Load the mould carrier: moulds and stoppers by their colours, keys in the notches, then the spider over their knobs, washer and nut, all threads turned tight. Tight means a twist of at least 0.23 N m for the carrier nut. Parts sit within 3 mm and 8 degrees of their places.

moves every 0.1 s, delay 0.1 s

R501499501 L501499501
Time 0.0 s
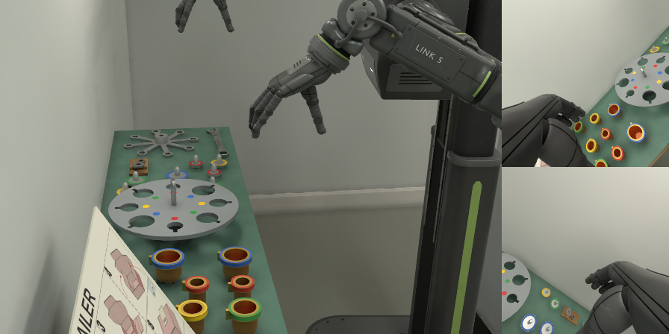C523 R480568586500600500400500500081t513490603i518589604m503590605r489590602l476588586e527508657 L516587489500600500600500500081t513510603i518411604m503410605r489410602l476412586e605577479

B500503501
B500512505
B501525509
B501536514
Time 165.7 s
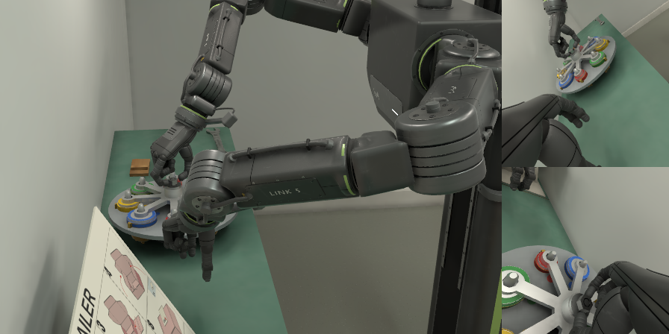C523 R465635542501600502426502433012t515522590i515557592m505537558r492534552l482533546e501552619 L481637473500600500545500411063t513498605i520423606m505423605r491466555l482467550e558572432

R499497498498460501500r500500501l501500501e496543522
R500499500499459500500t500502501i500497500m500500502r500500502l501500502
R501500502499452499500t500503499i500497498m500500501r500500501
R502499501499447499500t500503500i500497500m500500501r500500501
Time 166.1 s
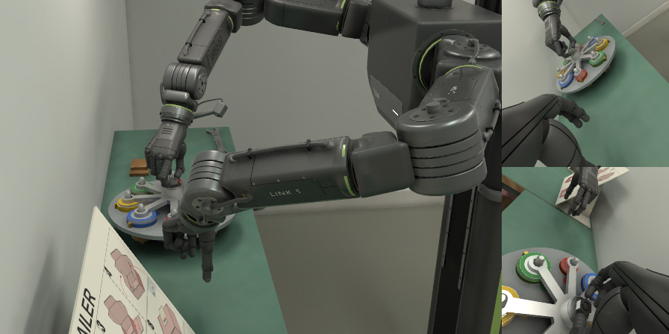C523 R465635541500600502464501407013t514522591i515557592m505537561r492534554l482533548e500562625 L481637472500600500545500411063t513498605i520423606m505423605r491466555l482467550e558572432

R503499500498460500500t500504500i500497500
Ri499500500
Rt500498500i500499500
R501499501500504500500t500501498i500497498m500500499r500500499
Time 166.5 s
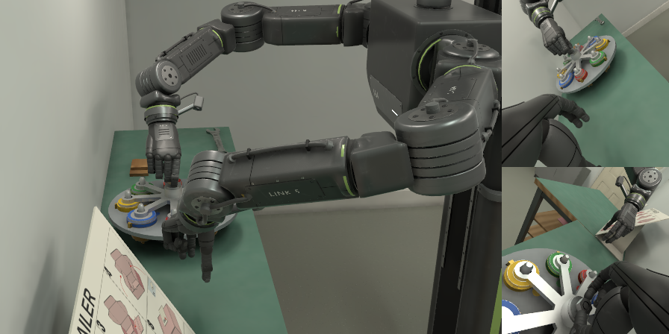C523 R465635541500600500519500402008t514525591i515554592m505537562r492534555l482533550e499575623 L481637472500600500545500411063t513498605i520423606m505423605r491466555l482467550e558572432

R500500501500523500500t500503498i501494498m500500497r500500497l500500498
R499500502501543500500t501505498
R500499503500551501500t501503499m500500497e503455507
R502499503499550501500t501503499i501495498m500500497r500500498l501500498e503453498
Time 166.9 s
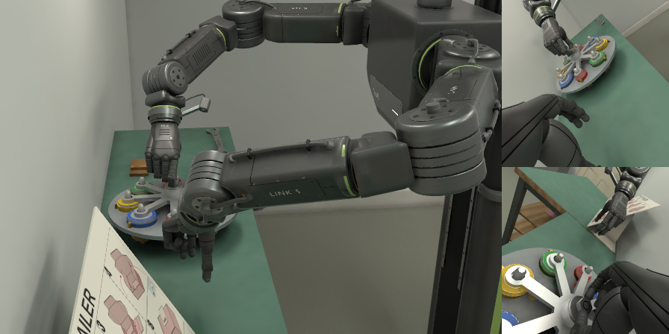C523 R465635541500600502496502400007t514526590i515553591m505537560r492534553l482533548e500572626 L481637472500600500545500411063t513498605i520423606m505423605r491466555l482467550e558572432

R503499503499547500500t500504499i501494498r500500498e502475498
R503500503499552500500i501493497m500500497r500500498l501500498
R502500502499560501500t500505498i501492496r500500498l500500498
R501499502499566502500m500500498r500500498
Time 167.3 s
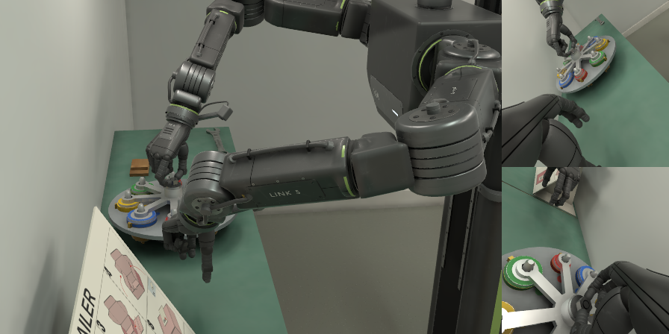C523 R465635542501600502445502416006t515526590i515554592m505537557r492534551l483533547e500561626 L481637472500600500545500411063t513498605i520423606m505423605r491466555l482467550e558572432

R501498502499568502500i501491496m500500498r500500498l500500498e493507462
R502498501500568502500r500501498e495492446
R502498501500564502500i501494497e500477437
R502497501501544502500t500502499i500499499m500500501r500500501l500500501e503477450
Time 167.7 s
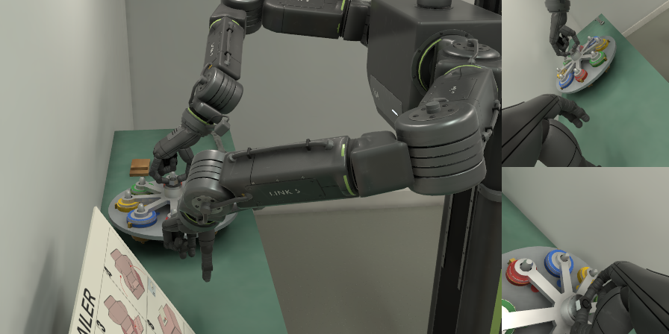C523 R465635542502600500400502492005t515527589i515552591m505537554r492534549l482533544e498563615 L481637473500600500545500411063t513498605i520423606m505423605r491466555l482467550e558572432

R501497502t500501500i500501500e504483471
Rt500499500i500502500e503490489
R500499503500496500500t500498501i500502500
R500499502500476500500t500498500i500503500
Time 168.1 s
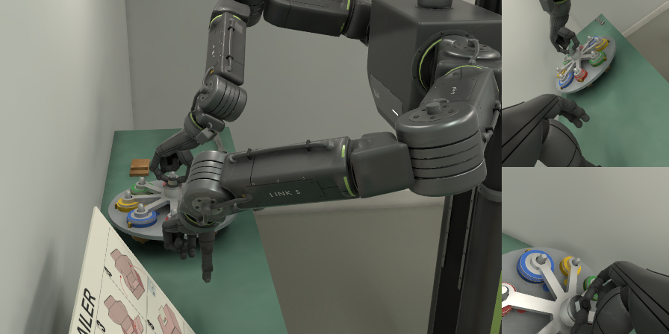C523 R465635542500600500404500530007t514526590i515554592m505537555r492534549l482533545e499556602 L481637472500600500545500411063t513498605i520423606m505423605r491466555l482467550e558572432

R500500500500454500500
R500499500500440500500t500499500
R501499501500435500500t500500499
R501499501500437500500
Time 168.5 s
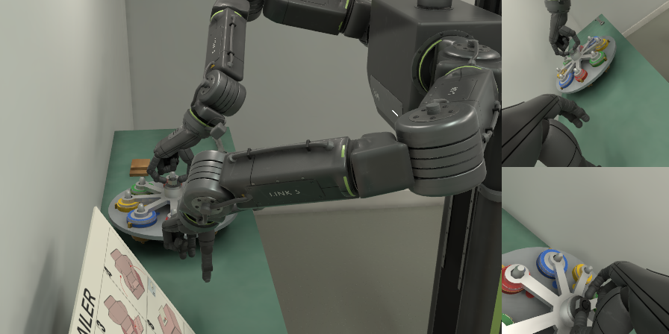C523 R465635542500600501401500485011t514524590i515557592m505537555r492534550l482533545e500555612 L481637473500600500545500411063t513498605i520423606m505423605r491466555l482467550e558572432

R502499501499440499500m500500501r500500501e504499526
R501499500499446500500t500499501m500500503r500500502l500500501e502502515
R499498499498452501500t500499501e499520516
R499498499498456501500r500500502l500500501e497545519
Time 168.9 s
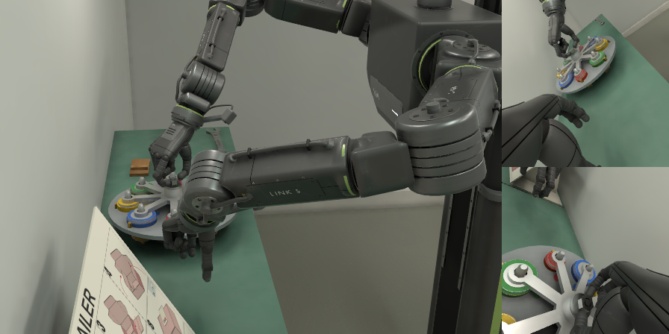C523 R465635542501600502437502422011t514524589i515557592m505537556r492534550l482533545e501554622 L481637473500600500545500411063t513498605i520423606m505423605r491466555l482467550e558572432

R500499500499454500500m500500503l500500501e497563516 Le499500501
R500500502499446499500t500499500m500500504r500500502l500500502
R502499502498448499500l500500502
R503499500497465499500m500500502r500500502l500500502
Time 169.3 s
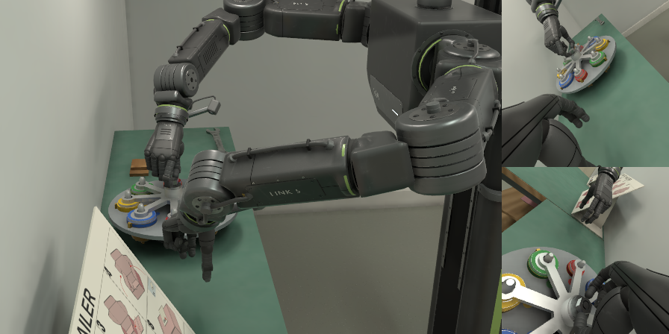C523 R465635542500600502490502400012t514523590i515557592m505537560r492533553l482533547e500572627 L481637473500600500545500411063t513498605i520423606m505423605r491466555l482467550e558572432

hold
Rm500500501r500500502l500500502
hold
R501499501500500501500
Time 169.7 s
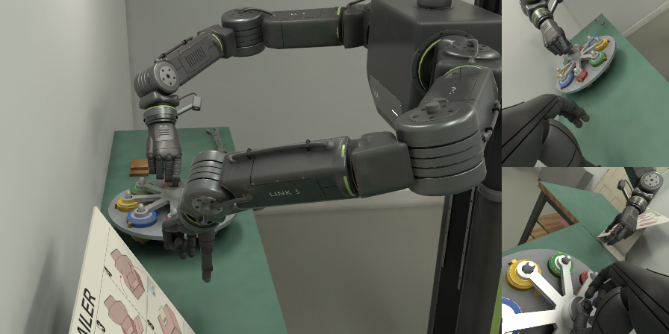C523 R465635541501600500521500402012t514522590i515557592m505537562r492533555l482533549e499578623 L481637472500600500545500411063t513498605i520423606m505423605r491466555l482467550e558572432

hold
hold
R500499501i500499500
R499499501t500503500i500497499m500500499r500500499l501500499
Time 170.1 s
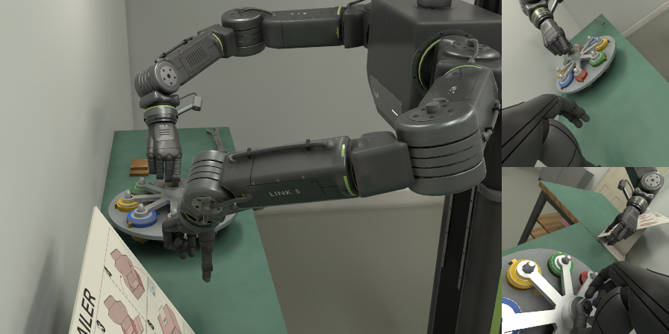C523 R465635541500600500521500402012t514522590i515557592m505537562r492533556l482533550e499578623 L481637473500600500545500411063t513498605i520423606m505423605r491466555l482467550e558572432

R499499500500501500500t500502500i500498500m500500501r499500500l501500500
Rt500504500i500495500m500500501
R501500501500502501500
R501500501500505501500t500503500i500495500
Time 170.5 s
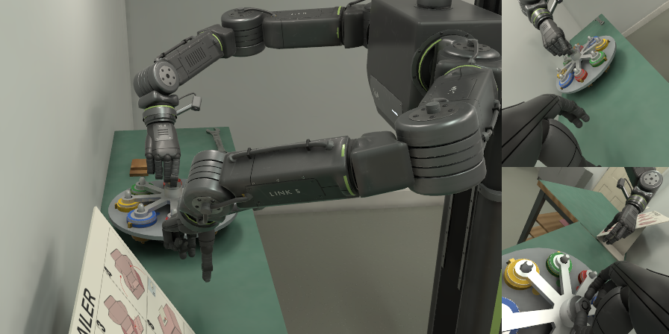C523 R465635541500600500520500402008t514525590i515553592m505537563r491533555l482533550e499578623 L481637473500600500545500411063t513498605i520423606m505423605r491466555l482467550e558572432

R501500502501524500500t500499500i500499499m500500499
R500500502501543500500t501502499i501496498m500500498r500501498l500500499e502470514 Le498500500
R501499502500553500500t501506497i501494496m500500497r500500497l500500498
R502499503499553500500i501493497m500500497e502462503
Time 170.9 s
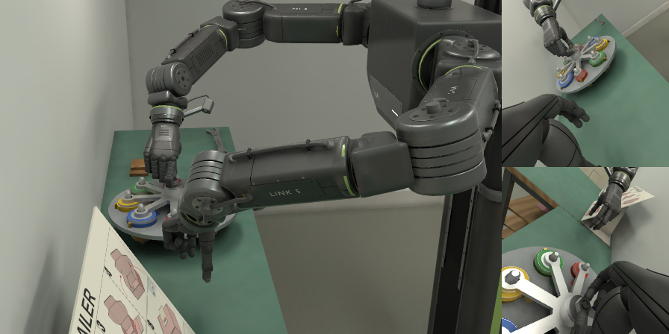C523 R464635541500600502486502401007t514525590i515552591m505537561r491534555l482533549e500574626 L481637472500600500545500411063t513498605i520423606m505423605r491466555l482467550e558572432

R503499503499552500500t501507497i501492497m500500497r500500498l501500498e501485501
R503499502499556501500m500500497r500500498l501500498
R502499502499561502500t501506498r500500498
R501498501499565502500m500500497r500500498l500500498
